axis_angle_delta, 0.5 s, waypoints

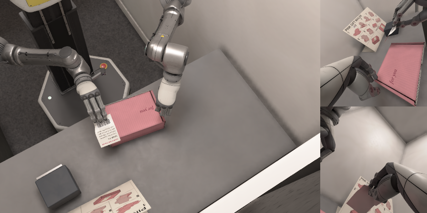R 517 -99 1037, 88 -21 -42, 41 -9 91, 0, tips 18 44 133, 25 55 135, 7 55 136, -12 49 130. L 584 123 993, -7 8 -99, -65 75 11, 22, tips 15 -32 134, 25 -69 136, 6 -69 135, -11 -70 132. Base. Camera 958 -236 2170, -29 27 -92, 59 80 5

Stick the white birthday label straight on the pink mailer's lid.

right position: -1.2 10.1 -2.0; rotation: -0.14 0.96 0.25 0.2; thumb: -0.1 1.6 -0.7; index: -0.3 -1.0 -0.5; middle: -0.1 -0.8 -0.4; ring: 0.0 0.0 0.0
left position: 0.0 0.0 0.0; gripper: 2.1; thumb: 0.0 0.0 -0.1; index: 0.0 -0.1 0.0; middle: 0.0 0.0 0.0; ring: 0.0 0.0 0.0
base: 0.0 0.0 0.0
